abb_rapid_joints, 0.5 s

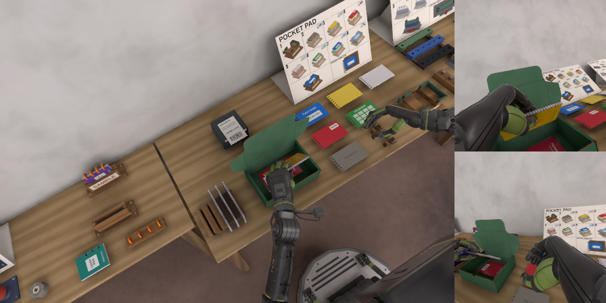R joints 2 78 -8 124 87 -23 39, 446 -223 202, 18 74 -65, 97 0 26, 25, tips 15 27 125, 21 67 125, 4 67 125, -12 68 122, -28 69 109. L joints 13 31 -29 122 10 -33 48, 501 60 150, 52 -58 -62, -75 4 -66, 2, tips 16 -38 124, 22 -55 125, 4 -55 125, -12 -55 121, -27 -53 109. Torso joints 420. Base. Camera 187 324 1070, 46 -12 -88, -49 -86 -15
T_ROB_R: MoveAbsJ [1.7,77.6,-8.3,124.0,86.8,-23.1,38.6], vmax, fine, tool0;
T_ROB_R: g_MoveTo 25.1;
T_ROB_R: Set_thumb [14.5,26.6,124.6];
T_ROB_R: Set_index [20.9,66.8,125.4];
T_ROB_R: Set_middle [4.1,66.6,125.1];
T_ROB_R: Set_ring [-12.4,67.5,121.8];
T_ROB_R: Set_little [-27.6,69.5,109.5];
T_ROB_L: MoveAbsJ [13.1,30.5,-29.4,122.2,10.2,-32.6,48.4], vmax, fine, tool0;
T_ROB_L: g_MoveTo 1.7;
T_ROB_L: Set_thumb [15.9,-38.0,123.8];
T_ROB_L: Set_index [21.6,-54.8,125.3];
T_ROB_L: Set_middle [4.5,-54.6,125.1];
T_ROB_L: Set_ring [-12.4,-54.6,121.0];
T_ROB_L: Set_little [-27.1,-52.9,108.8];
Set_torso [419.9];
Set_base [0.0,0.0,0.0];

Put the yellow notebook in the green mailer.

T_ROB_R: Set_thumb [14.6,26.4,124.6];
T_ROB_R: Set_index [20.9,66.9,125.0];
T_ROB_R: Set_middle [4.1,66.5,125.7];
T_ROB_R: Set_ring [-12.5,67.7,121.8];
T_ROB_R: Set_little [-27.6,69.3,109.5];
T_ROB_L: MoveAbsJ [12.8,29.9,-30.0,118.2,9.9,-28.7,47.8], vmax, fine, tool0;
T_ROB_L: g_MoveTo 0.0;
T_ROB_L: Set_thumb [15.7,-50.6,119.1];
T_ROB_L: Set_index [20.6,-46.8,122.3];
T_ROB_L: Set_middle [4.3,-51.1,123.4];
T_ROB_L: Set_ring [-12.0,-54.5,121.3];
T_ROB_L: Set_little [-26.6,-52.6,109.1];
